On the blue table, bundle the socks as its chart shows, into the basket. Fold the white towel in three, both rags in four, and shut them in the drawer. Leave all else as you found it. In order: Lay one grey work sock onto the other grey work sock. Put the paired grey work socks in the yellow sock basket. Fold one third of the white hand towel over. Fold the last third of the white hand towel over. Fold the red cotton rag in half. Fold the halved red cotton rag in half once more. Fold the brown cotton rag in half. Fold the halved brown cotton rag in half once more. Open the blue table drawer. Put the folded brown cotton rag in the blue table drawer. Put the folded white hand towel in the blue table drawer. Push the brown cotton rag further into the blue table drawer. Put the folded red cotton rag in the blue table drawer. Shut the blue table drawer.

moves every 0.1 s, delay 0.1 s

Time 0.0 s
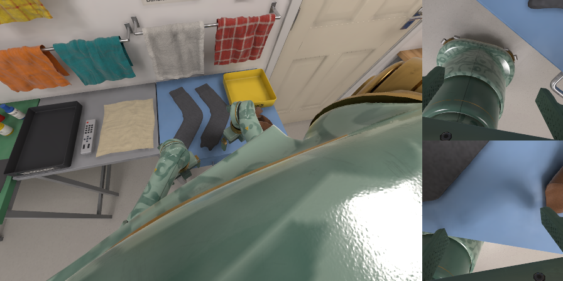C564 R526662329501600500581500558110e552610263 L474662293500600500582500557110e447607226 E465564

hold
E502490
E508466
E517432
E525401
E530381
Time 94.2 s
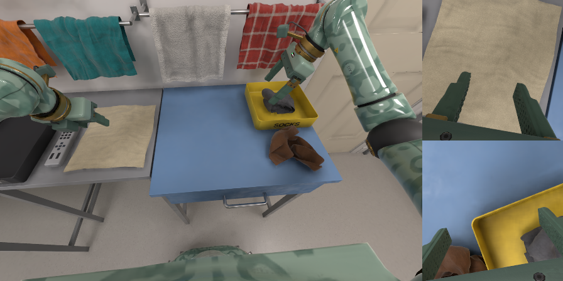C555 R547583359458591504508500600105e597566300 L414591329496591542600500509053e370551255 E495555

hold
hold
hold
hold
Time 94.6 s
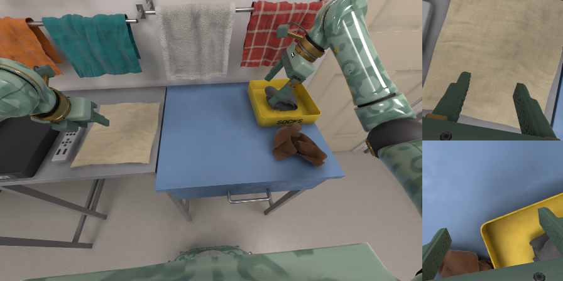C555 R547584359458591503508500600105e595566298 L414591329496591542600500509053e368551252 E495555

hold
R497499500501501502460 L504498504502502500497
R495500501501502504460 L509497511504505499500
R491500502501504506460 L514496517506507498500
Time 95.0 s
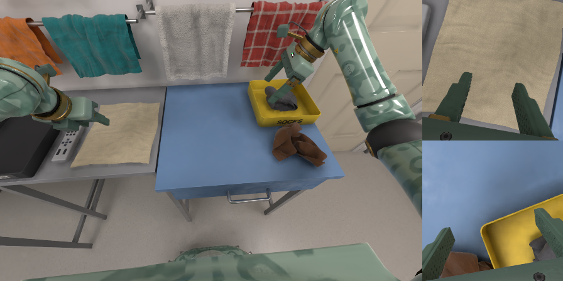C555 R546583359456590504509500600082e595567298 L416591330497590544600500507050e369552253 E495555

R489498503502505508483 L516495521508509498500
R487498504503506509500 L519495524509510498500
R486498505503506509500 L520494526510511498500
R486499507503506510500 L520494526511512498500
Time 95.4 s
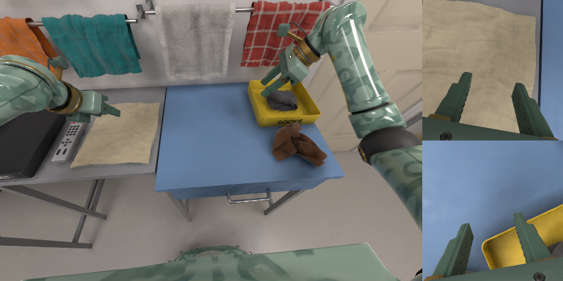C555 R541583361447584511517498599050e594571296 L423589340506585553600496494050e371555257 E495555

R486498509503506510500 L519495526511512498500
R486499509503506510500 L519496525511511497500
R487499510503506510500 L519495525511511497500
R488499511503506510500 L518496525511512497500
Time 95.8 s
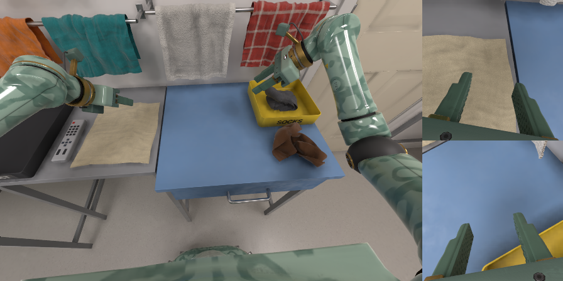C555 R535583364437575519526497597050e590577295 L431587351519575563597495477050e375560261 E495555

R488498512503506510500 L518496525511512498500
R487498513503506510500e483513497 L517497524511511498500
R487499513502506510500 L517497523511511497500
R488499513503506510500 L516497523511511497500
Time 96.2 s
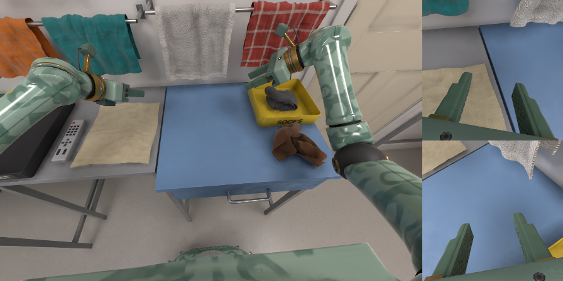C555 R529582370428563528535498594050e582583293 L439586363535563570591497458050e380565266 E495555

R489499514503507510500 L516497523510512497500
R489500515503507510500 L516498522510512497500
R489501515504507509500 L515498522509512496500
R489503517505507509500 L514500521509512495500
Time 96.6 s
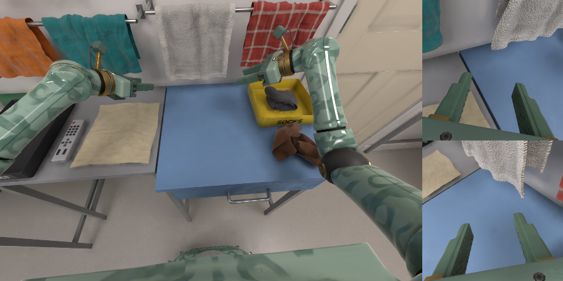C555 R525582376423553536543500590050e578586292 L445585371548553570583499444050e384568269 E495555

R490505519505507509500 L514501521508511494500
R491507521505506508500 L512504519508510494500
R492508520505506507500 L511504517507510494500
R493507516504505506500 L508504513506508495500
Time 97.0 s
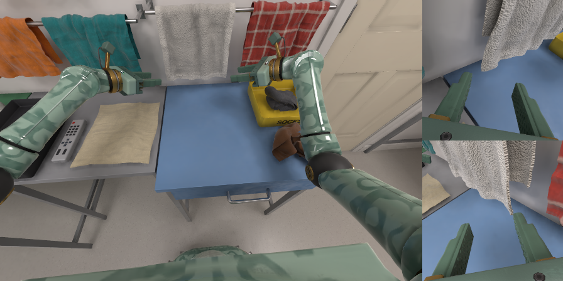C555 R521585384421540547551500586050e570589291 L451586380563540567573499432050e391571275 E495555

R495505512503504505500 L507503509505506497500
R498502506 L504501504
L501500501
L499499500500500500500
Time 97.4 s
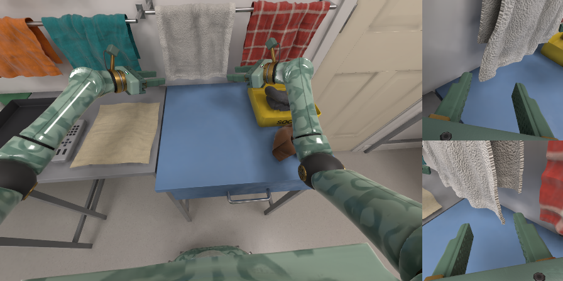C555 R519587389421534551555500584050e566589291 L453587383569534564568500426050e398574278 E495555

hold
R500500500
hold
hold
R500499499
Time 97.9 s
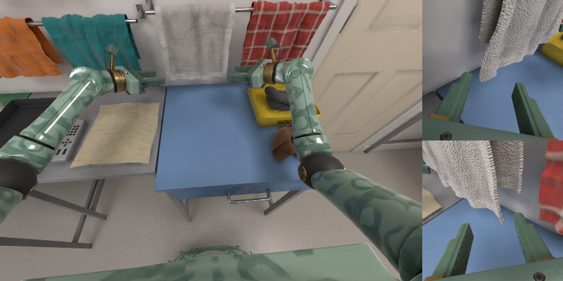C555 R519587389421534552555500584050e566589291 L453587383569534564568500426050e398574278 E495555

R500498499 L500499499
hold
hold
L500499499
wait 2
R500499500e504499501
R500498500e518496501
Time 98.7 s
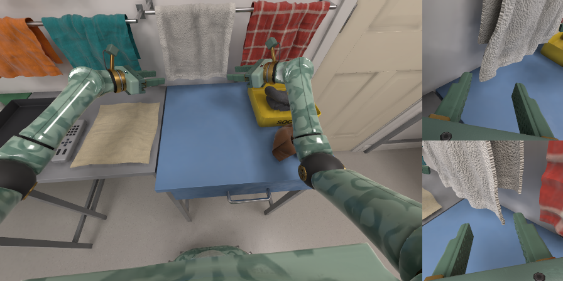C555 R519587389421534551555500584050e566589291 L453587383569534564568500426050e398574278 E495555

Re529493502
Re533489502 L501499499
Re532487503
R500499499e530484503
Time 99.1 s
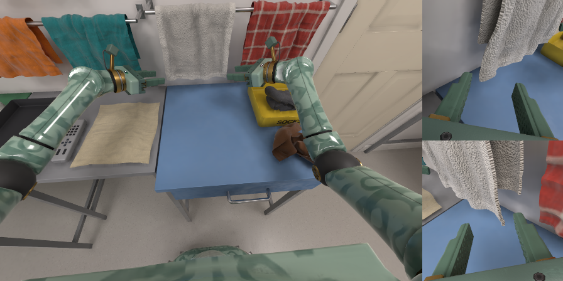C555 R519587389422535552555499584050e576587292 L453587383569534564568500426050e398574278 E495555

Re527482504
R500499499e525480504
Re523479505
Re519480505
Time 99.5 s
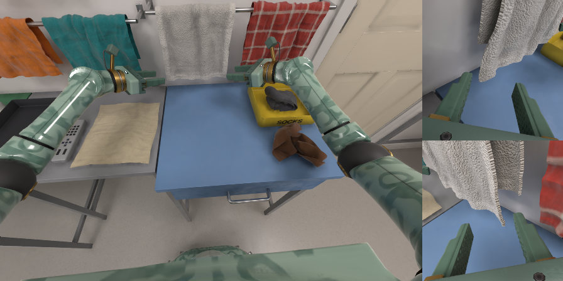C555 R519587389422534552555499583050e590577294 L453587383569534564568500426050e398574278 E495555

hold
hold
hold
hold
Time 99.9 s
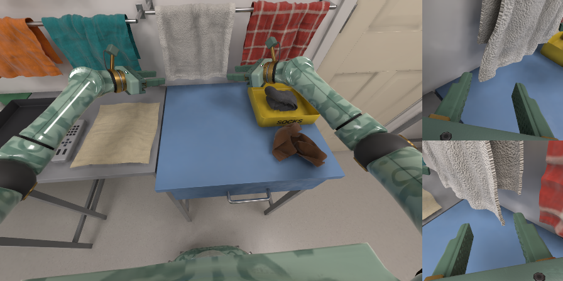C555 R519587389422534552555500584050e592574295 L453587383569534564568500426050e398574278 E495555

R497501501 L502501502
R494503503 L505502504
R490505506 L509504508
R487506507 L512505510
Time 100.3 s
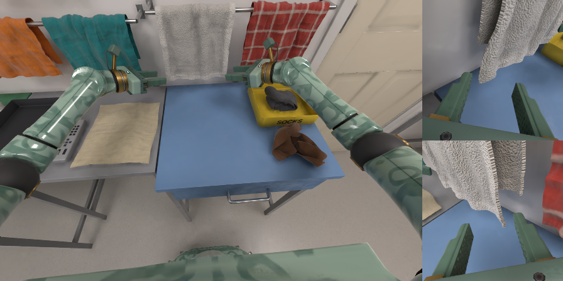C555 R517588390421534552555500584050e590575296 L455588385569534564568500426050e401574280 E495555

R485507508 L513506511
R486507509 L513506512
R486507509 L513506512
R486507508 L512505511
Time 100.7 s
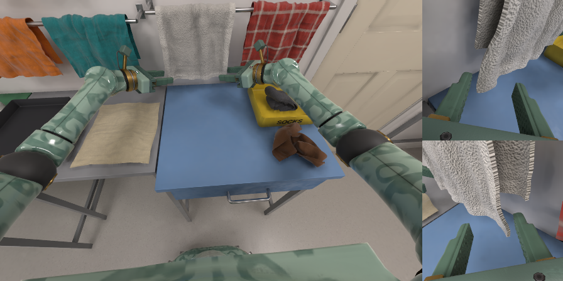C555 R511591394421534551555500584050e584575298 L460591390569534564568500426050e406574283 E495555

R489505506 L509504508
R492503504 L507503506
R496501502
hold
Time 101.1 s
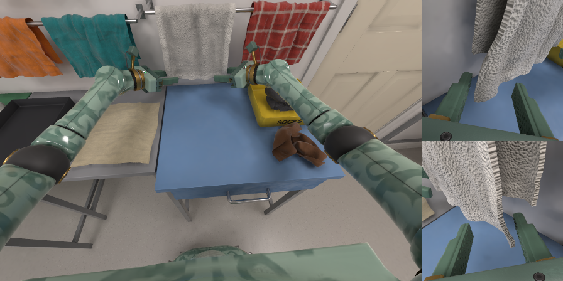C555 R507593396421534551555500584050e577575301 L463592393569534564568500426050e412574287 E495555

hold
hold
R500499499500500500460 L500499500500500500460
R500499499500500500460 L500499500500500500460
R500499499500500500465 L500499499500500500460
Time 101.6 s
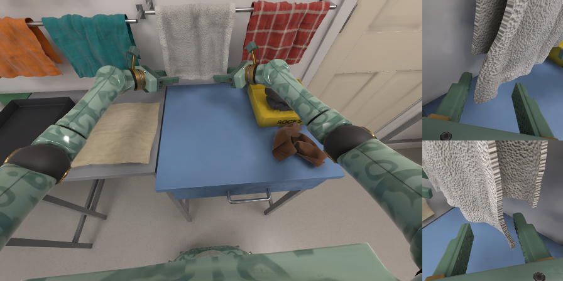C555 R507593396421534552555499584035e577575301 L463593393569534564568500426048e412574287 E495555

L500499499500500500484
hold
hold
hold
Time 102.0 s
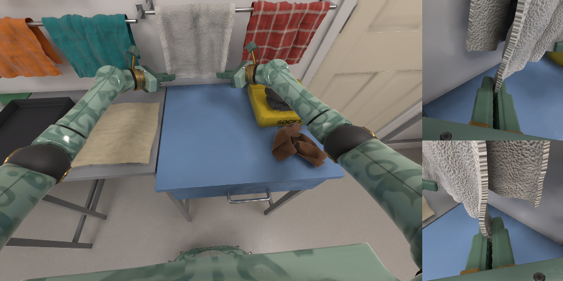C555 R507593396421534552555500584003e577575301 L463592393569534564568500426003e412574287 E495555

hold
hold
hold
R501497496497501502500 L501497495498499498500
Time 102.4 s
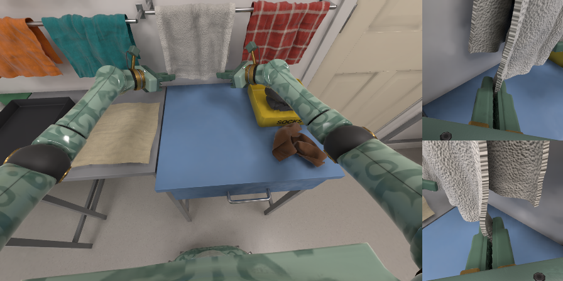C555 R507593396421534552555500584003e577575301 L463592393569534564568500426003e412574287 E495555

R501495492494502504500 L501495491495498495500
R501492486491503506500 L501493485493497493500
R501489482489504507500e522497494 L502491481491496491500
R501486479487504508500e525495494 L502488479489495489500
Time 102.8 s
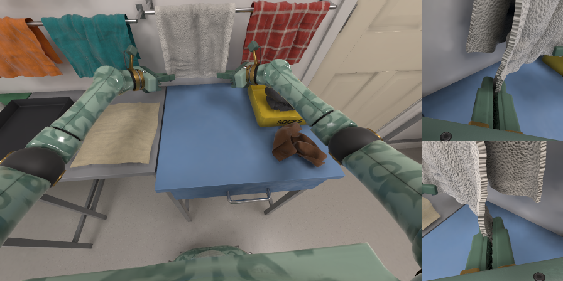C555 R507592393421534551557509582003e581575299 L464591390569534564570492429003e409574285 E495555

R501485478486505509500e524494494 L503486477487495488500
R501485477486505510500 L503486477487495488500e476492489
R501483477486505510500 L503485477488495488500e478491489
R501483477485504510500 L503483476488495488500
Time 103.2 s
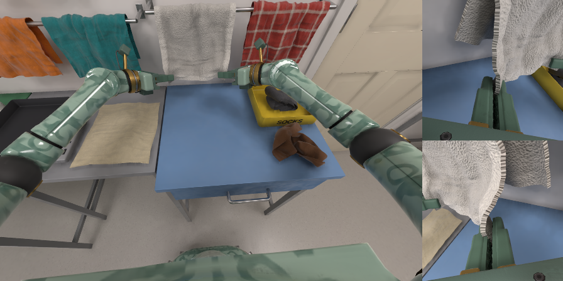C555 R508585383421534551561534572003e593572296 L465585380570534563572466439003e397572278 E495555

R501482477485504510500 L503483476487496488500
R501482477486505510500 L503482477487496488500
R501481477486505510500 L503481477488496488500
R501480477485504510500 L503479477488495487500
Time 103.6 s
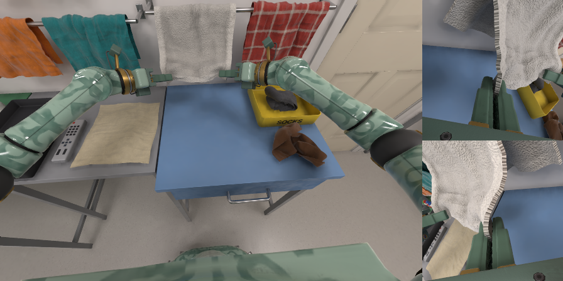C555 R508579375420534550560553560003e599570294 L466579371571534562569447450003e391570275 E495555

R501480476485504510500 L503479477487495487500
R501479476485505510500 L503478477487495488500
R501478477486505510500 L503478477488496488500
R501478478487504509500 L503478479488496488500
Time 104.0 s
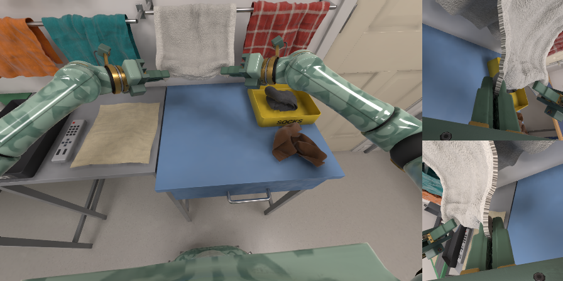C555 R509571366419533549555572543003e605567291 L467571362572532562561428467003e385566271 E495555

R501481480487504508500 L502480481489496489500
R501484484490503507500 L502483484491497491500
R500488487493502506500 L501486488494498494500
R500493493496501503500 L501492494497499497500
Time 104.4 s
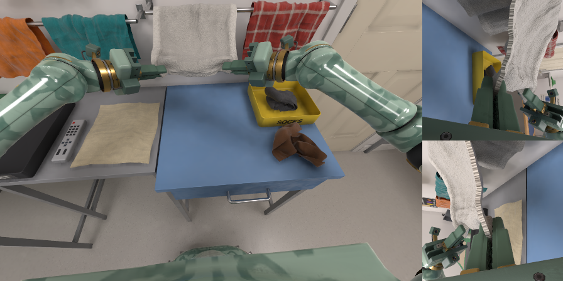C555 R509563358418531548548584526003e610564289 L468563354573531561551416482003e381563268 E495555

L501497498
L500500499499500499500
hold
R500499499
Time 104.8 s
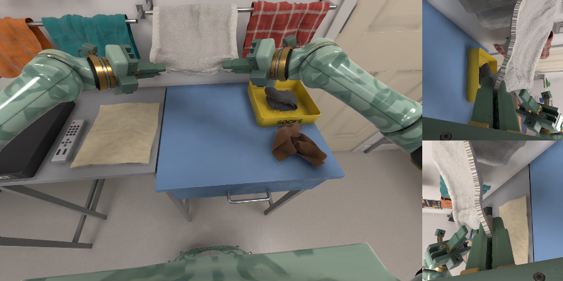C555 R509561356418531548546586523003e610563288 L468561352573531561548414485003e380562267 E495555

L500499500
hold
hold
hold
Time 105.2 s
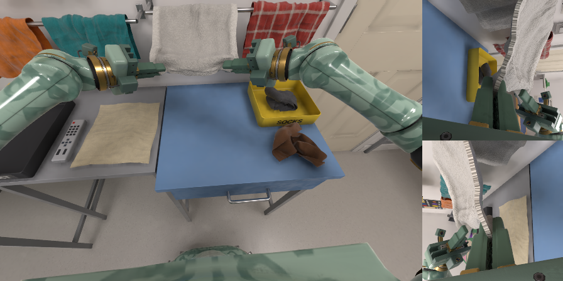C555 R509561356418531548546586523003e610563288 L468561352573531560548414485003e380562268 E495555

hold
hold
hold
hold
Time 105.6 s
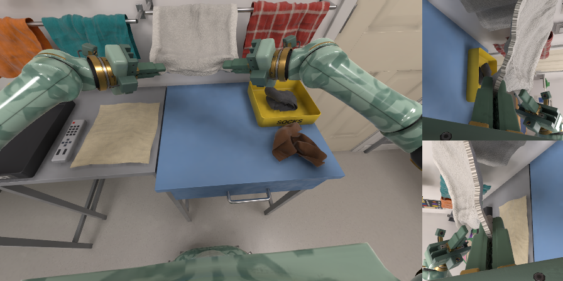C555 R509561356418531548546586523003e610563289 L468561352573531560548414485003e380562268 E495555

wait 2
R500499499499500501500 L500499499
R501495495497501502500 L501495494498499498500
R502490489494501504500 L501490489495499495500
R502485483491502505500 L501485483492498493500
R502481479488502507500 L501481479490498491500
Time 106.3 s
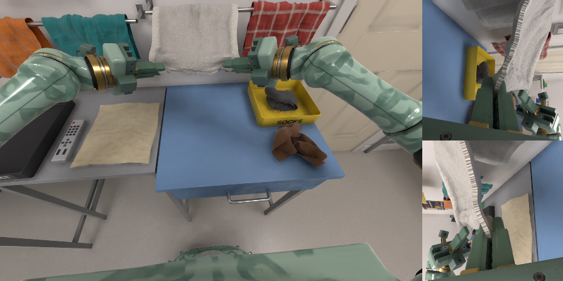C555 R510558353417531547543589517003e612562287 L468559349574530560545411490003e378561266 E495555

R502477476487502508500 L501477477488498490500
R503475475486502509500 L502474476487498489500
R503474475485502509500 L502473475487498489500
R502473476485502509500 L502473476487498488500
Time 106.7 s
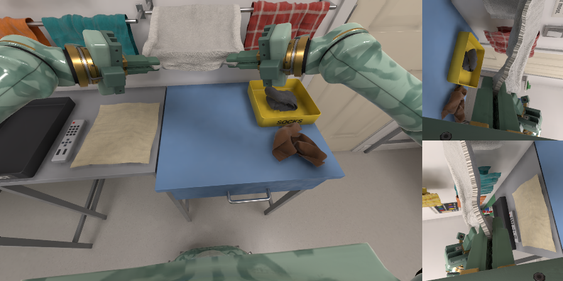C555 R510550345416530545534594501003e615558286 L468550341576530558534406505003e376557264 E495555

R502473477485502509500 L501472477487498488500
R502473478485502509500 L501472478487497488500
R502472479485502509500 L502471479487497489500
R502471480484502508500 L501471479486498489500
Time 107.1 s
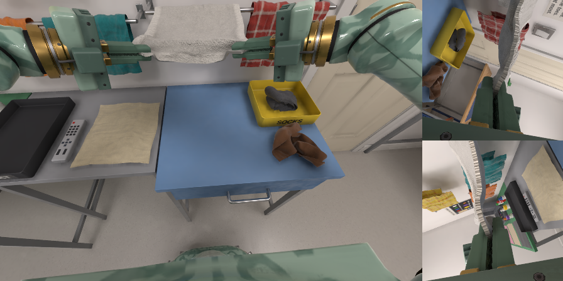C555 R511539335413528541521595479003e619553284 L469539332578528555517404524003e372551261 E495555

R502471480484502507500 L501471480486499490500
R502471481484502507500 L501470481486499490500
R502470481484502508500 L501470482485498490500
R502470482484502508500 L501469482485498490500
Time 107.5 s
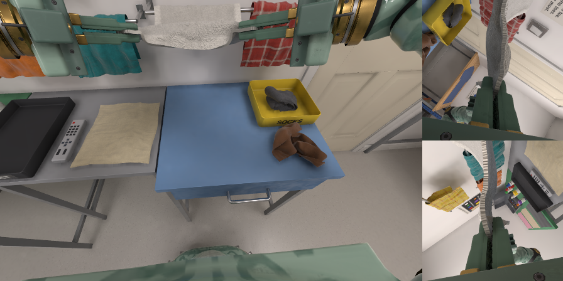C555 R512527327412528538510590457003e620546284 L470527324581527552502410543003e371545261 E495555

R502471484485502507500 L501470483486499490500
R502473486486501506500 L501473485488499491500
R501477489489501505500 L501478489490499493500
R501483492492501504500 L501483492493499495500
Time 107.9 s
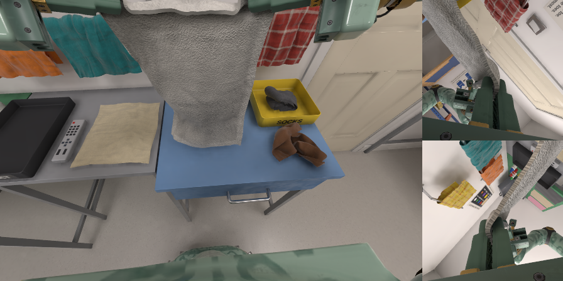C555 R513515321410527534500579438003e621539285 L470515317583526549490421561003e370538261 E495555

R500491495 L500490496496499497500
R500496498
hold
hold
